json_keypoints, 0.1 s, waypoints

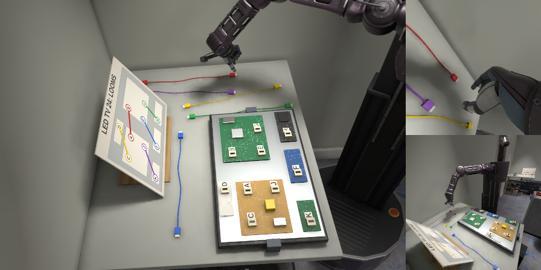R 69 -617 111, -14 37 -92, -86 -50 -7, 19, tips 13 18 104, 13 61 105, 5 37 62, -8 34 56, -18 33 50. Base. Camera 1019 -71 1040, -50 -38 -78, -55 83 -6
{"arm": {"points": [85.3, -661.2, 221.1, 85.4, -607.7, 112.0, 51.9, -627.0, 109.3], "thumb": [12.8, 17.5, 104.5], "index": [12.5, 61.1, 105.0], "middle": [5.4, 36.8, 62.4], "ring": [-8.4, 33.9, 55.7], "little": [-18.3, 33.3, 49.9]}, "base": [0.0, 0.0, 0.000]}

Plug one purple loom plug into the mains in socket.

{"arm": {"points": [124.8, -661.8, 204.7, 120.7, -612.2, 93.8, 87.6, -630.9, 93.2], "thumb": [12.0, 18.0, 104.3], "index": [12.4, 61.3, 105.0], "middle": [5.3, 36.8, 60.7], "ring": [-8.5, 33.9, 55.8], "little": [-18.2, 33.3, 49.9]}, "base": [-0.1, -1.0, 0.001]}
